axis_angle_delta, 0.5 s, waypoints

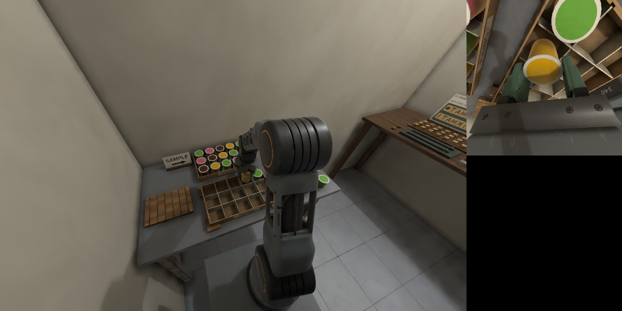R 447 -63 85, 0 0 -100, -69 -73 0, 50. Camera 18 141 662, 68 -22 -70, -31 -95 0

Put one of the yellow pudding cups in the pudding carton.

position: 0.0 0.0 -2.8; rotation: -0.32 -0.75 0.58 0.1; gripper: 6.5
